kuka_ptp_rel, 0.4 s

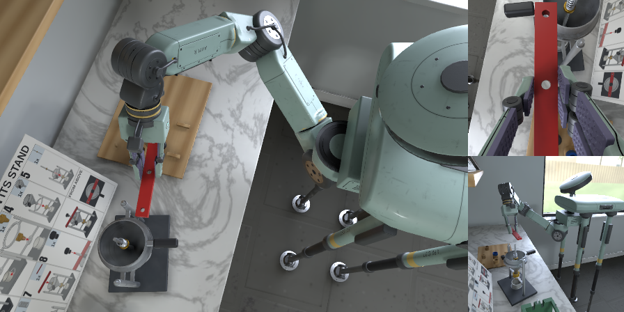R joints 42 114 -57 91 -46 96 -31, 630 181 290, -7 45 -89, 99 17 0, 25. Torso joints 594. Base. Camera 428 382 1045, 4 -34 -94, -97 -26 5

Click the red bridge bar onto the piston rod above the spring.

PTP_REL {A1 -16.83, A2 1.02, A3 -1.40, A4 -11.83, A5 -5.97, A6 3.45, A7 2.34}
GRIP(13.8)
